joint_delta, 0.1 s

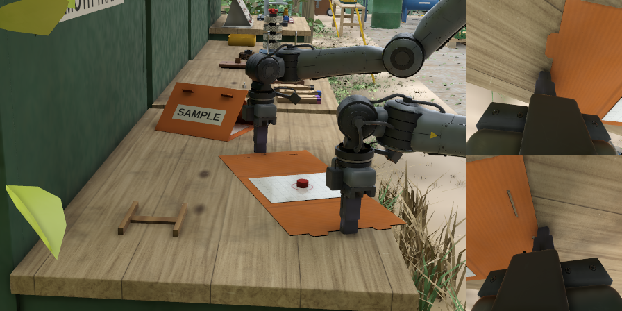R joints 33 15 17 52 -44 -86 7, 574 -419 12, 0 0 -100, 27 -96 0, 0. L joints 8 -1 -25 91 17 -99 20, 451 96 12, 0 0 -100, 20 -98 0, 0. Torso joints 485. Base. Camera 724 1222 489, -5 -96 -29, -100 4 2

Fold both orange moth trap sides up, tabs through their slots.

R499493513512490485502500 L501499499506499496500501 B500500500
